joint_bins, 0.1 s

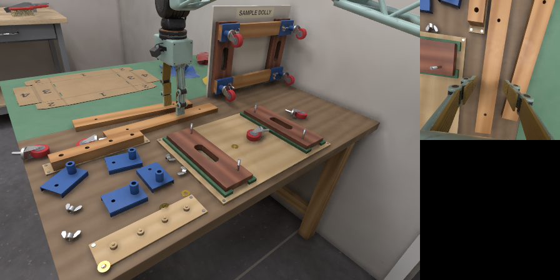R joints 3 75 35 0 70 87, 1125 -49 871, 0 0 -100, 100 0 0, 79. Torso joints 180. Base. Camera 357 417 1297, 64 -55 -54, -62 -78 7

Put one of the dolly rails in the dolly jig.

128 130 128 128 126 128 114 128 128 128 128
